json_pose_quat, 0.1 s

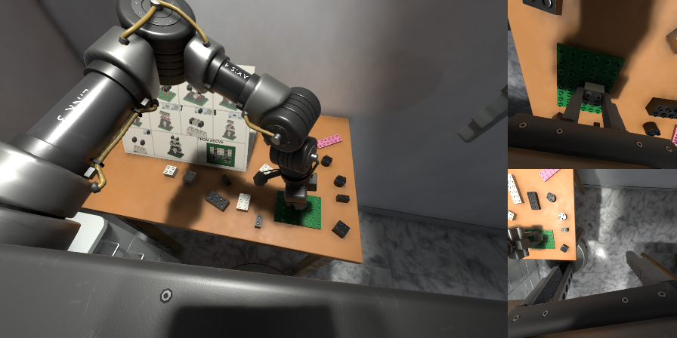R 371 -351 323, 0 0 -100, 18 -98 0, 110. L 366 -95 32, -2 -24 -97, 100 -8 0, 30. Camera 120 7 539, 55 6 -83, 10 -99 0
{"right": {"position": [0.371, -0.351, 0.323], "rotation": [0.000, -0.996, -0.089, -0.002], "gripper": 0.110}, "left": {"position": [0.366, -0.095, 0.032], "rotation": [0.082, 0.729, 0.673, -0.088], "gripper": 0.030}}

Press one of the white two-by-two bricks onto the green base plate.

{"left": {"position": [0.368, -0.097, 0.032], "gripper": 0.000}}
